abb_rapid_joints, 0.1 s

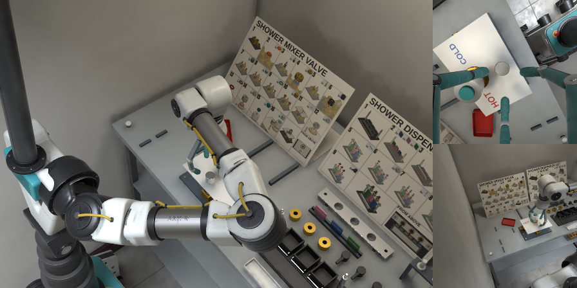R joints 131 54 -105 136 115 -86 -39, 427 -173 154, 0 0 -100, -45 89 1, 56, tips 0 -36 200, 30 17 199, -29 17 199. Torso joints 280. Camera -202 -833 1417, 43 44 -79, 75 -66 4
MoveAbsJ [131.3,54.4,-104.9,135.6,114.9,-86.1,-38.9], vmax, fine, tool0;
g_MoveTo 56.5;
Set_thumb [0.0,-35.5,199.6];
Set_index [29.6,17.3,199.2];
Set_middle [-29.4,17.2,199.2];
Set_torso [279.8];

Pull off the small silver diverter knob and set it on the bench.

g_MoveTo 35.8;
Set_thumb [0.0,-31.6,199.6];
Set_index [26.6,15.3,199.2];
Set_middle [-27.4,15.2,199.2];
